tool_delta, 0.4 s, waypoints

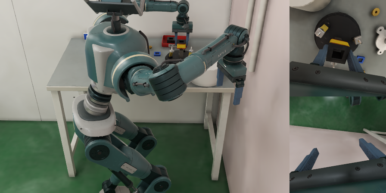R 275 662 971, 0 100 0, -29 0 96, 110. L 191 850 1743, 0 100 0, -100 0 9, 49. Base. Camera 977, -1 57 82, 100 2 0

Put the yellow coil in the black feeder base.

R500500500 L500500505500500496491 B500500500
